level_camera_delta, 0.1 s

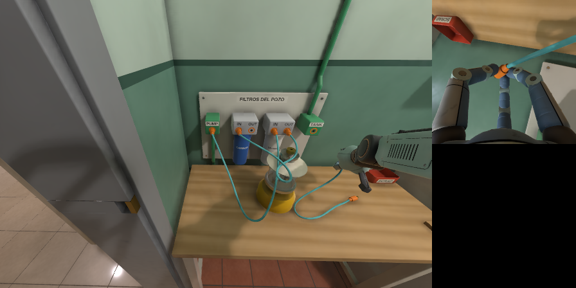R 501 383 424, 40 69 61, -81 -5 59, 12, tips 0 -18 145, 6 9 148, -10 7 148. Base. Camera 523, 0 57 82, 100 0 0

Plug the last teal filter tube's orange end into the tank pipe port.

R494485497499490499488t500513494i500495499m506489495 B500500500
